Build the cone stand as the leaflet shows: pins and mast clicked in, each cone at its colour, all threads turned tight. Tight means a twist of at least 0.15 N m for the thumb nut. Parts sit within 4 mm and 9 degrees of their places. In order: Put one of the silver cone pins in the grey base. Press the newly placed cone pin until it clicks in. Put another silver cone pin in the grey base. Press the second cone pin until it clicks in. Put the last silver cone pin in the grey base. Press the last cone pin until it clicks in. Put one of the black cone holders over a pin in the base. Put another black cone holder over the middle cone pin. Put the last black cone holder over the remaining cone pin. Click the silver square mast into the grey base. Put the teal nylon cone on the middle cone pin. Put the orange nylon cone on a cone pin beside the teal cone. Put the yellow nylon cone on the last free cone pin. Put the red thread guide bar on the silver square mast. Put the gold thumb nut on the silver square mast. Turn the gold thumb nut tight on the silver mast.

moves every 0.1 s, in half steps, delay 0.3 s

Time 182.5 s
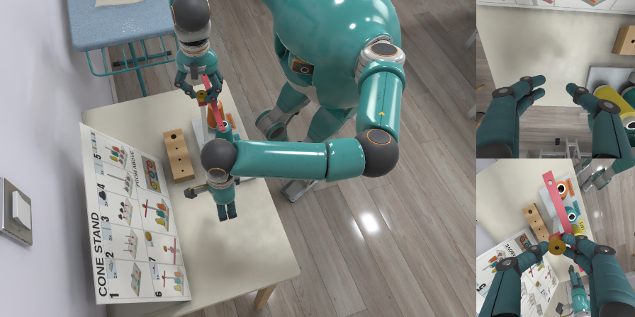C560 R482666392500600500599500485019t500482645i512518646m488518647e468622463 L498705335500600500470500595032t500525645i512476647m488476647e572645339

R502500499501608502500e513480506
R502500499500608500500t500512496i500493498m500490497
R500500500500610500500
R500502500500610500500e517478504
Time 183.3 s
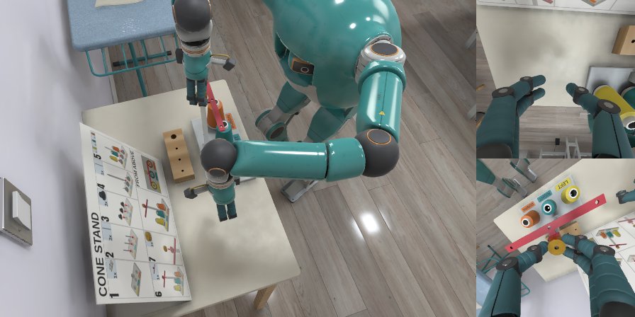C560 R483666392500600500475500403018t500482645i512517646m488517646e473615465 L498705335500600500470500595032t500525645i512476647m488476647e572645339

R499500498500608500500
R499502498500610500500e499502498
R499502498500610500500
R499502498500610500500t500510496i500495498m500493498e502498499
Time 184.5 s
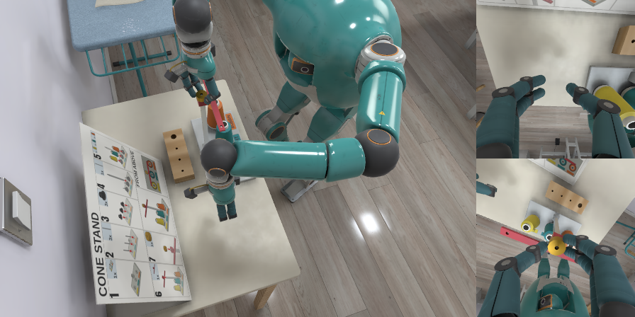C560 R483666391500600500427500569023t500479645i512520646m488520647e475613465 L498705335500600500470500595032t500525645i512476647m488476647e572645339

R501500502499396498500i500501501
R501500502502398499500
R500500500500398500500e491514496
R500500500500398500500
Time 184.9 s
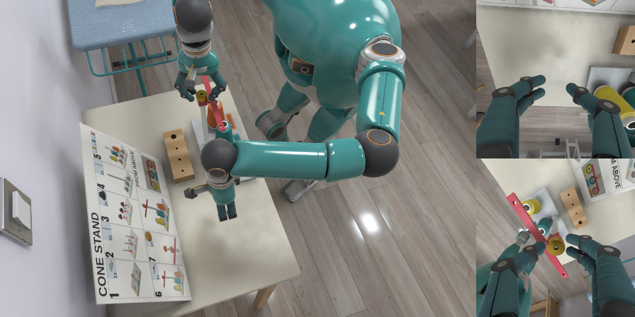C560 R483666392500600500400500504032t500475645i512524646m488524647e472617464 L498705335500600500470500595032t500525645i512476647m488476647e572645339

R498500501500398500500
R498502501502398499500e492516498
R500500500500398500500
R500498500500398500500
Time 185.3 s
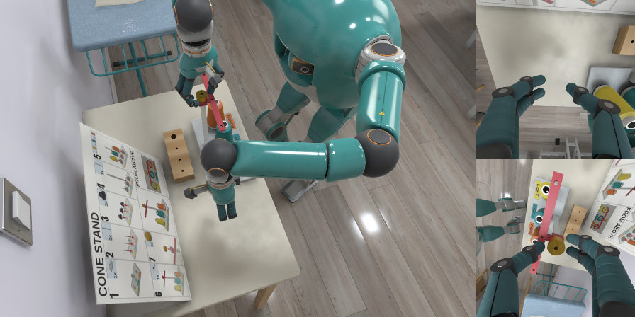C560 R483666392499600500426500433033t500475645i512525647m488525647e469620464 L498705335500600500470500595032t500525645i512476647m488476647e572645339

R498500501500398500500
R497500499502398499500e495514496
R499500498502398499500
R500500500500398500500
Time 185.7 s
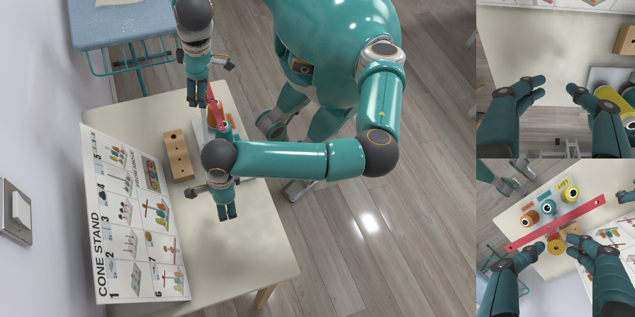C560 R483666392499600500495500400033t500475645i512525647m488525647e467624463 L498705335500600500470500595032t500525645i512476647m488476647e572645339

R500502500499398498500e495512496
R499500498500398500500
R499498498500396500500e498510497
R501500497500398500500e503494501
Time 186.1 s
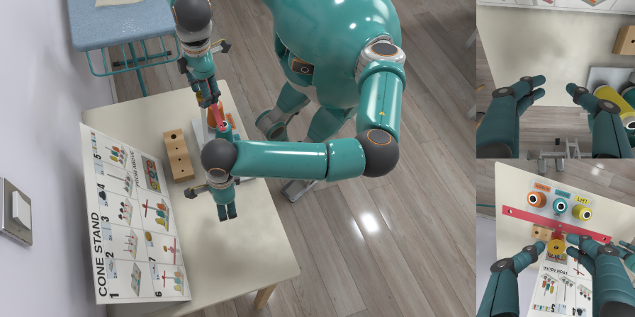C560 R483666392500600500567500426033t500475645i512525647m488525647e466628462 L498705335500600500470500595032t500525645i512476647m488476647e572645339

R499502498500398500500
R500500500500398500500e498508497
R502500499500398500500e503494501
R501500497500398500500
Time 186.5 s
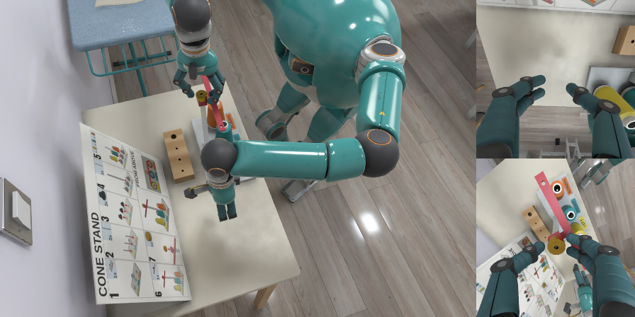C560 R482666392500600500600500504033t500475645i512525647m488525647e466629461 L498705335500600500470500595032t500525645i512476647m488476647e572645339

R502500499500396500500e499506498
R502500499500396500500t500504500i500495500m500495500
R500500500500398500500t500505500i500494500
R500500500502406499500m500494500e500510496
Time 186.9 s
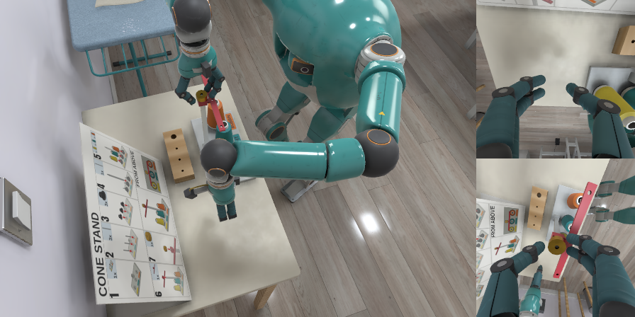C560 R483666391500600500575500566033t500475645i512525647m488525647e466629461 L498705335500600500470500595032t500525645i512476647m488476647e572645339

R502500499500442500500t500505500i500494500m500494500
R502500499500480500500t500505500i500494500m500494500
R500500500t500505500i500499499m500500499
Rt500504498i500495498m500496498
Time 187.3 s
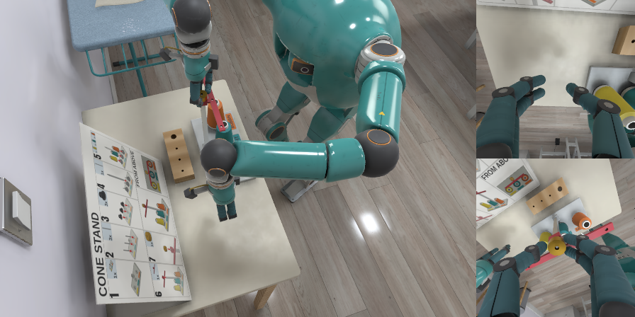C560 R483666391500600500504500600024t500479645i512520647m488520647e465632459 L498705335500600500470500595032t500525645i512476647m488476647e572645339

R500500500500502500500t500509496i500491496m500493497
R498500501500514500500t500512494i500487495m500488496
R498500501500534500500t500512495i500488496
R498500501500566500500
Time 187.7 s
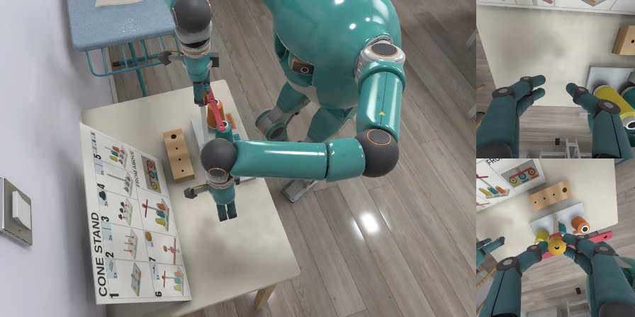C560 R483666391500600500500500600021t500481646i512519647m488519647e465632459 L498705335500600500470500595032t500525645i512476647m488476647e572645339

R498498501500594500500m500490497e503484508
R498498501500606500500i500490497
R498500501500610500500
R498500501500610500500e503484508
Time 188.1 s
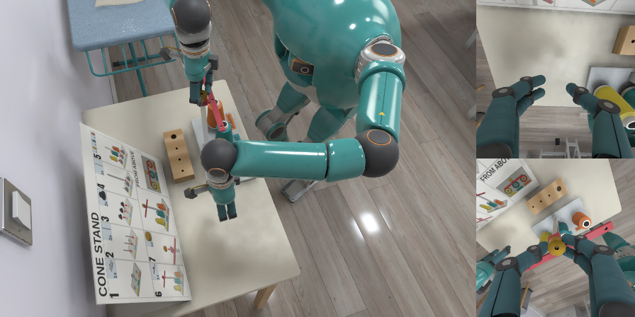C560 R483667391500600500528500596019t500482645i512517646m488517646e465632460 L498705335500600500470500595032t500525645i512476647m488476647e572645339

R498500501501608502500
R498500501501608502500
R500500500500610500500e505482508
R500500500498610501500
